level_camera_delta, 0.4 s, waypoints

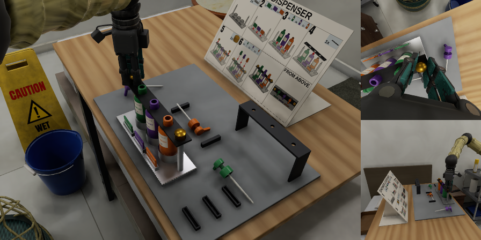R -127 500 699, 0 100 0, 10 0 99, 23. Camera 653, 0 69 73, 100 0 0

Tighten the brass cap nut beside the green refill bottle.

R500499500500574500487
